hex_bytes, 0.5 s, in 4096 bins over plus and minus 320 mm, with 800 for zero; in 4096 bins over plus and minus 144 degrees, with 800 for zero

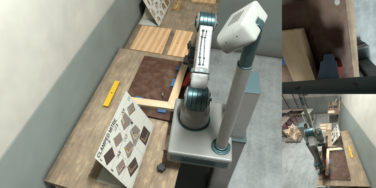R 273 1308 1385, 0 100 0, 91 0 -41, 0. Base. Camera 1346, -4 74 68, 100 5 0

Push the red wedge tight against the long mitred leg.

7227CC8048008047B9FFC800800800
